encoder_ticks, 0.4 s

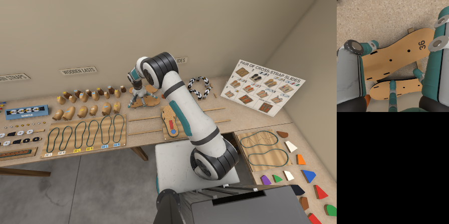R joints -29 57 79 0 43 14, 612 301 39, 1 0 -100, 97 25 0, 106, tips 0 -61 147, 113 -37 129, 36 49 147, -36 49 147, -110 -36 132. Torso joints 773. Base. Camera 9 179 862, 48 -7 -87, -15 -99 0
1723,2700,2949,2046,2539,2210,106,0,-61,147,113,-37,129,36,49,147,-36,49,147,-110,-36,132,773,0,0,2048

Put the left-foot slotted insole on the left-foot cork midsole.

1722,2707,2949,2046,2532,2211,96,0,-56,147,113,-37,129,33,46,147,-33,46,147,-112,-37,130,773,0,0,2048
